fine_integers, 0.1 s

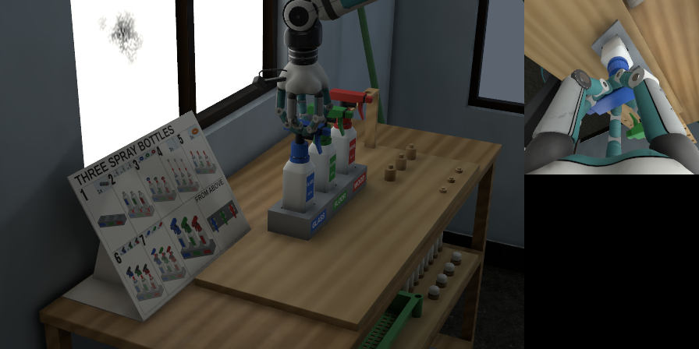R 665 110 258, -1 -5 -100, -5 -100 5, 28, tips 0 -9 140, 10 -10 142, 10 27 144, -10 27 143, -10 -9 142. Base. Camera -51 1645 882, 43 -81 -40, -88 -47 1
66477,11044,25750,30922,-830,-81,2788,0,-903,13990,1000,-962,14170,951,2660,14372,-985,2678,14335,-996,-928,14221,0,0,0

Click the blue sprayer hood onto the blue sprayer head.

66177,10954,23877,30912,-836,-165,1288,0,240,13245,-1129,429,12371,188,-317,12675,-108,-271,12697,1252,546,12270,-12,-12,-1
